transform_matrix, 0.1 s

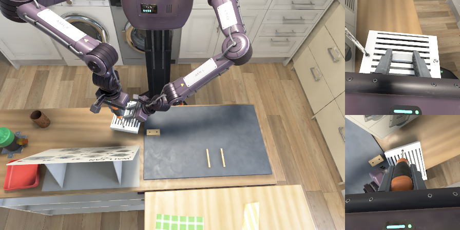R 468 -174 240, 0 0 -100, -41 -91 0, 29. L 400 -156 103, -16 -75 -64, -98 21 0, 39. Base. Camera 916 -11 1000, -48 6 -87, 6 100 4
right matrix: 0.911 -0.413 0.003 0.468 -0.413 -0.911 0.001 -0.174 0.003 -0.002 -1.000 0.240; gripper: 0.029
left matrix: -0.134 -0.977 -0.163 0.400 -0.621 0.211 -0.755 -0.156 0.772 0.000 -0.635 0.103; gripper: 0.039
base: 0.000 0.000 0.000

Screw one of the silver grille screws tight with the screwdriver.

right matrix: 0.631 -0.776 0.002 0.467 -0.776 -0.631 -0.001 -0.175 0.002 -0.001 -1.000 0.238; gripper: 0.000
left matrix: -0.134 -0.978 -0.161 0.400 -0.625 0.210 -0.752 -0.155 0.769 0.000 -0.639 0.100; gripper: 0.030
